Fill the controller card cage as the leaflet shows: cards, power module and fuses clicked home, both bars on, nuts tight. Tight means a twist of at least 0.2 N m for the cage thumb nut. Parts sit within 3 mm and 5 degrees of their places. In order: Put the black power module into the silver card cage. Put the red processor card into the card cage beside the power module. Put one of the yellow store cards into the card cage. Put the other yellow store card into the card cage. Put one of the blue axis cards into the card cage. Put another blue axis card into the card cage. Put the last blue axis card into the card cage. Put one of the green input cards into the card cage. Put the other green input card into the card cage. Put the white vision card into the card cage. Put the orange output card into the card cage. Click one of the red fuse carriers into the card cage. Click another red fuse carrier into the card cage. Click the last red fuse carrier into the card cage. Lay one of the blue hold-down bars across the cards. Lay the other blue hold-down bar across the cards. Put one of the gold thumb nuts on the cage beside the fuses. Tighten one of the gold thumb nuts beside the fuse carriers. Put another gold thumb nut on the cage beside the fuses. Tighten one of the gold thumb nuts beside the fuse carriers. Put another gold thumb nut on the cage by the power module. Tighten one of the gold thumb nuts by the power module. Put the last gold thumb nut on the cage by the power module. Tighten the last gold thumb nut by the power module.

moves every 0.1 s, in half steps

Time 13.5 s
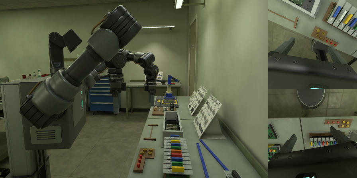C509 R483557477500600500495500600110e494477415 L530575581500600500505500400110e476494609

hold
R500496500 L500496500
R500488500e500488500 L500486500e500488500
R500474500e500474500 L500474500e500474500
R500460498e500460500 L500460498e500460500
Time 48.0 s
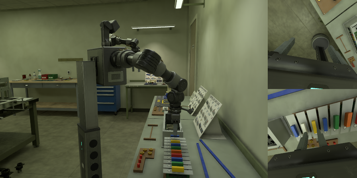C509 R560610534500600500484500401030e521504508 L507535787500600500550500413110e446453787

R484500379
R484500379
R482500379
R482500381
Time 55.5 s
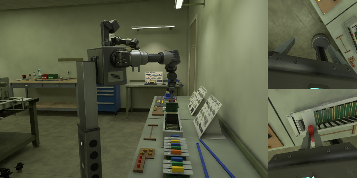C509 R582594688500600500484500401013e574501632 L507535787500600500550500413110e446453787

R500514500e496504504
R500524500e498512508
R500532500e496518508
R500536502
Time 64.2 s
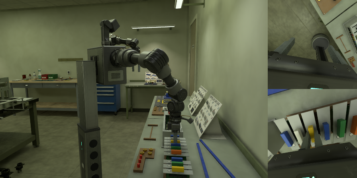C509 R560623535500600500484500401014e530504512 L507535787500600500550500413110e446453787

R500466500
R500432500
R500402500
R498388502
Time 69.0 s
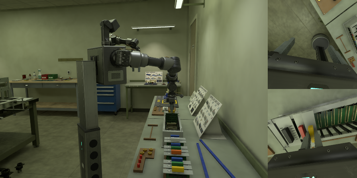C509 R580617679500600500484500401013e574515628 L507535787500600500550500413110e446453787

R500536498
R500530500
R500526500
R500526498
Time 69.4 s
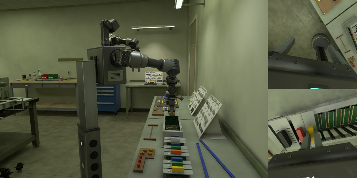C509 R580622679500600500484500401013e573518629 L507535787500600500550500413110e446453787

R500522498
hold
hold
hold
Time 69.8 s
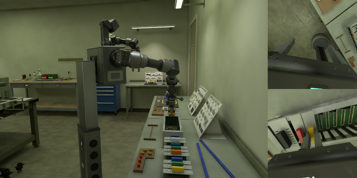C509 R580622679500600500484500401013e573519629 L506535786500600500550500413110e446453787

R500506498
R500498498
R498496498
Re502490502
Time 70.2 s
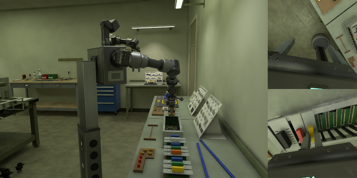C509 R580622679500600500484500401013e573519629 L507535787500600500550500413110e446453787

hold
hold
hold
R498498500500500500515
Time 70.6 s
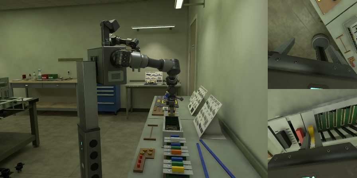C509 R580622679500600500484500401013e573518629 L507535787500600500550500413110e446453787

R498500500
hold
R500500500
hold
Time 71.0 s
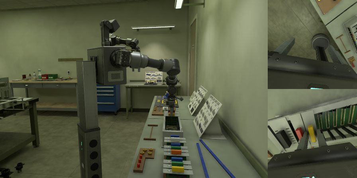C509 R580622679500600500484500401028e573518629 L507535787500600500550500413110e446453787

hold
hold
hold
hold
Re500512496
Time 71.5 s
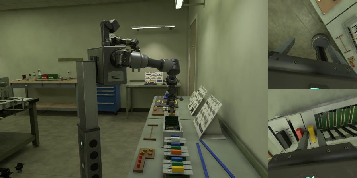C509 R580622679500600500484500401028e573518629 L507535787500600500550500413110e446453787

Re498526490
Re497534486
Re497534486
R500488498
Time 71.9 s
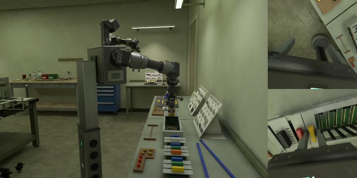C509 R580622679500600500484500401028e573523627 L507535787500600500550500413110e446453787

R498456496
R497436478500500500500
R491440438
R485460407
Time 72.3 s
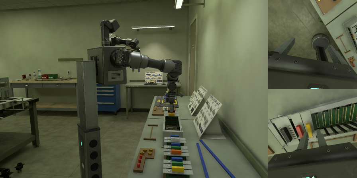C509 R580613675501600500484500401028e576518619 L507535787500600500550500413110e446453787

R484482385
R484496379
R482500377
R480500381
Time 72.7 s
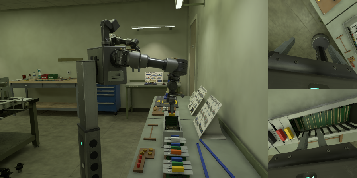C509 R576610651501600500484501401028e579517596 L507535786500600500550500413110e446453787

R480500383
R482500381
R482500379e478490385
R482502377e470488385
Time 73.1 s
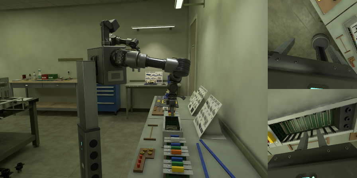C509 R573610628500600500484500401028e577516573 L507535787500600500550500413110e446453787

R482502379e464482386
R482500381e454488386
R482500383e446488386
R482500381e437490389
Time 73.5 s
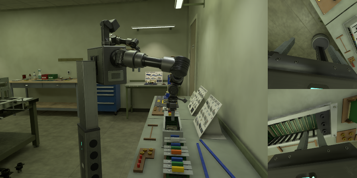C509 R569610604500600500484500401028e568513550 L507535787500600500550500413110e446453787

R482500379
R482500381
R482500379
R482500381
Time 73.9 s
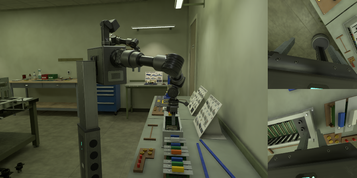C509 R566610580500600500484500401028e553509529 L507535787500600500550500413110e446453787

R482498383
R482500381
R482500381
R482500381
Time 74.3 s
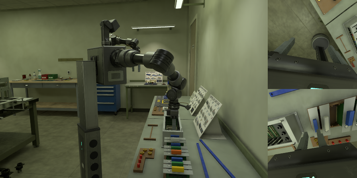C509 R562610556500600500484500401028e536504515 L507535787500600500550500413110e446453787

R482498381
R482500381
R484500383e434480469
R482500381
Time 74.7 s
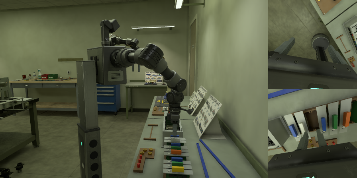C509 R559610533500600500484500401028e522498508 L507535787500600500550500413110e446453787

R484500381
R482500381
R482500381
R482498381e476494493
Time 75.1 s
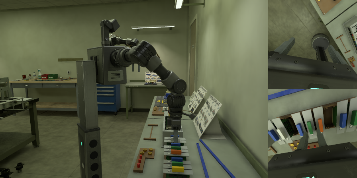C509 R555610509500600500484500401028e514495505 L507535787500600500550500413110e446453787

R482498381e482500495
R484500381
R482500381
R482500381
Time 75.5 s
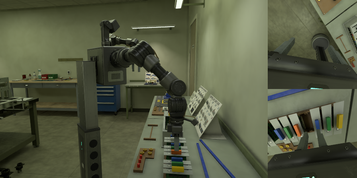C509 R552610485500600500484500401028e513495505 L507535787500600500550500413110e446453787

R482502381
R485506397
R493514430
R500520456496500498500e537522512
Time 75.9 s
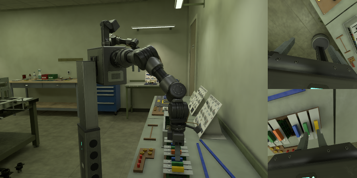C509 R549612465500600501484500401028e519501507 L507535786500600500550500413110e446453787

R499522476498500498500e547512518
R494514492500500500500
hold
hold
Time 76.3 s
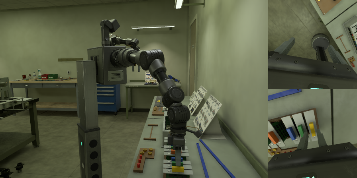C509 R549614462500600500485500401028e525502509 L507535787500600500550500413110e446453787

hold
R506506490498500498500
R504516494498500500500
R500524498
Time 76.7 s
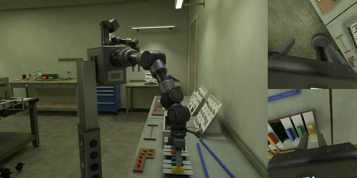C509 R549616461500600499485499401028e528504511 L507535787500600500550500413110e446453787

R498528504
R496530504502500500500
R496534504
R494526502
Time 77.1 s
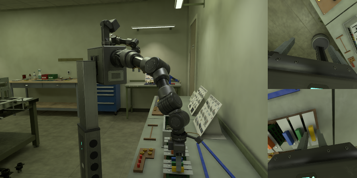C509 R549622462500600499485499401028e532516514 L507535787500600500550500413110e446453787

hold
hold
R500500502500500500472
hold
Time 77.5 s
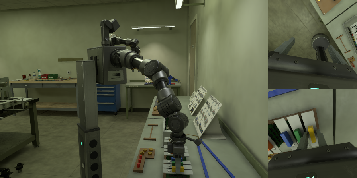C509 R549623462500600500485500401028e531518514 L507535787500600500550500413110e446453787

hold
hold
hold
hold
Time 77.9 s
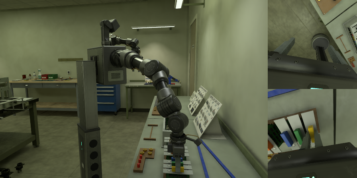C509 R549623462500600500485500401014e531518514 L507535787500600500550500413110e446453787

R502480498
R502462496e502436490
R500450496
R496440500
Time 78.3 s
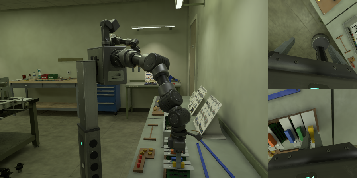C509 R549616462500600500485500401013e531508513 L507535787500600500550500413110e446453787

R494418502
R496398502
R500386504
R505392518
